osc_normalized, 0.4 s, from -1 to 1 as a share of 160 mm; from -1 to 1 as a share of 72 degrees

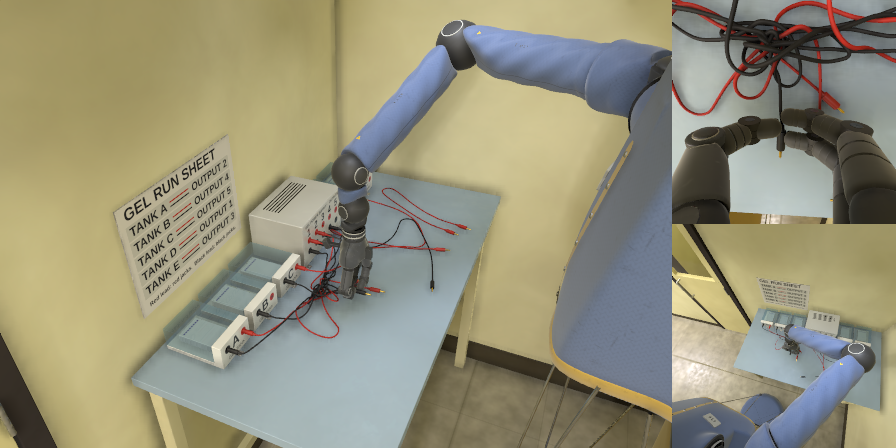R 689 -156 37, 0 1 -100, 12 -99 -1, 0, tips 0 -15 159, 15 6 160, -15 11 160. Base. Camera 136 843 1016, 43 -71 -55, -86 -51 -2

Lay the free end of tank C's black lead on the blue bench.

[-0.044, -0.021, 0.007, -0.003, -0.003, 0.052, 1.00, 0.000, 0.000, 0.000, 0.000, 0.000, 0.000, 0.000, 0.000, 0.000, 0.000, 0.000, 0.000]
